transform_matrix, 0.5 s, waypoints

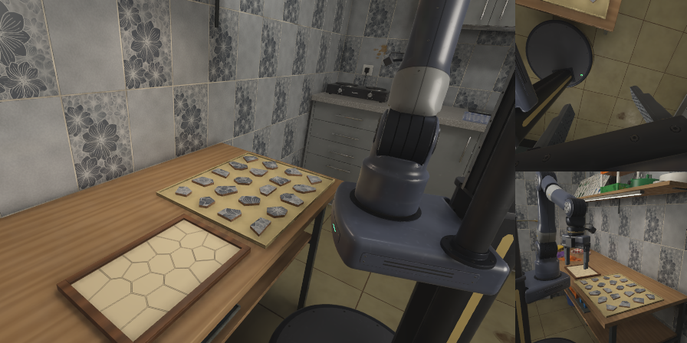R -34 -368 325, 0 0 -100, 15 -99 0, 86. Base. Camera 277 659 479, 14 -90 -41, -98 -19 8
matrix: 0.989 0.148 -0.004 -0.034 0.148 -0.989 0.003 -0.368 -0.003 -0.003 -1.000 0.325; gripper: 0.086
base: 0.000 0.000 0.000

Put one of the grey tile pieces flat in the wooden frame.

matrix: 0.935 0.354 0.007 0.138 0.354 -0.935 -0.002 -0.374 0.006 0.004 -1.000 0.309; gripper: 0.072
